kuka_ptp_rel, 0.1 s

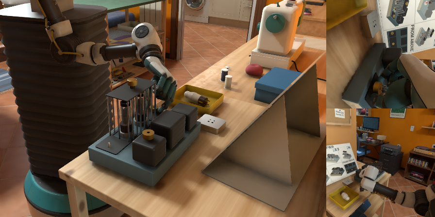R joints 18 3 86 -43 -72 4, 503 -388 843, -18 -65 -74, 96 -27 0, 13, tips 15 27 124, 15 67 125, 6 43 74, -10 40 66, -21 39 60. Torso joints 344. Base. Camera 702 -1124 1239, -21 86 -47, 97 24 2

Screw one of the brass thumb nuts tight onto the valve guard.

PTP_REL {A1 -0.07, A2 0.10, A3 0.11, A4 0.10, A5 -0.04, A6 -0.05}
GRIP(13.2)
